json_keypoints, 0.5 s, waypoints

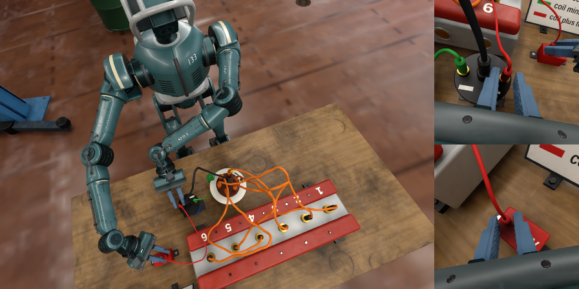R 698 -295 856, 45 52 -73, 75 -66 -1, 20. L 553 -174 937, 79 -2 -61, -2 -100 0, 20. Base. Camera 743 -35 1711, -42 9 -90, 35 93 -7
{"right": {"points": [644.3, -356.9, 943.4, 682.7, -281.5, 855.9, 712.9, -308.0, 855.5]}, "left": {"points": [457.5, -171.1, 1009.7, 552.3, -193.8, 936.9, 553.2, -153.7, 936.7]}, "base": [0.0, 0.0, 0.000]}

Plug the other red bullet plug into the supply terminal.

{"right": {"points": [635.6, -367.6, 955.0, 673.9, -292.4, 867.3, 704.2, -319.1, 867.0]}, "left": {"points": [442.7, -170.5, 1021.9, 537.4, -193.1, 948.8, 538.3, -152.6, 948.8]}, "base": [0.0, 0.2, 0.000]}
